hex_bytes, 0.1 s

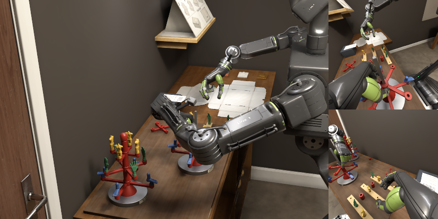R 195 759 1788, 2 79 -61, -100 1 -2, 34, tips 15 22 124, 23 72 125, 7 72 125, -10 40 66, -21 40 59. L 96 793 1470, 41 90 -11, -26 0 -96, 12, tips 15 -28 124, 16 -66 125, 7 -45 62, -10 -43 56, -22 -42 51. Base. Camera 926, -1 42 91, 100 3 0

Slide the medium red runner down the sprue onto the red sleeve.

80E8037E180D7E37F8A4C8008008008008008008008008008008008008008008008237FC7B8800800800CF07FD8298017FF7DC802800800800800800800800800800800800800
